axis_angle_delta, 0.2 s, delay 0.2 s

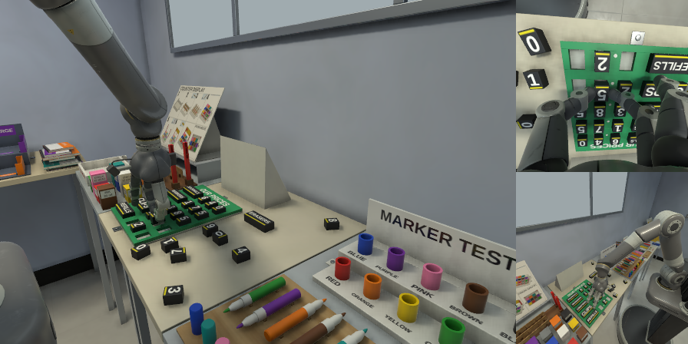R 459 307 901, 0 8 -100, 13 99 7, 22, tips 0 -24 175, 30 96 176, 0 21 178, -30 94 176. Base. Camera 152 -437 1253, 64 70 -32, 73 -68 -3

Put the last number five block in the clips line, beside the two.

position: 0.1 0.0 -0.1; rotation: 0.68 -0.68 -0.28 0.4; gripper: 0.7; thumb: 0.0 0.5 -0.2; index: 0.0 0.1 0.0; middle: 0.0 -0.8 -0.3; ring: 0.0 0.0 0.0
base: 0.0 0.0 0.0
